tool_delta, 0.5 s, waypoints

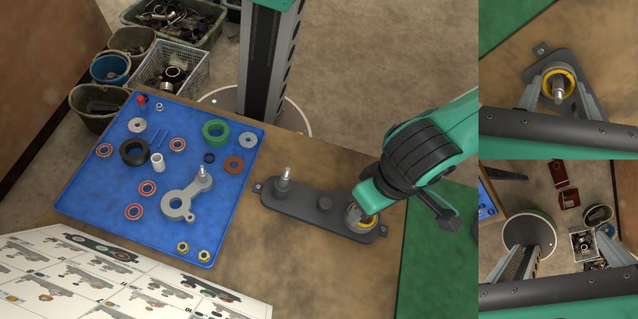R -435 311 689, 0 100 0, -90 0 44, 110. L 258 584 248, 0 100 0, -88 0 -47, 48. Camera 1472, 3 85 52, 100 -4 0

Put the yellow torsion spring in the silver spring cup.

R500501500500500500500 L500500500500500500515
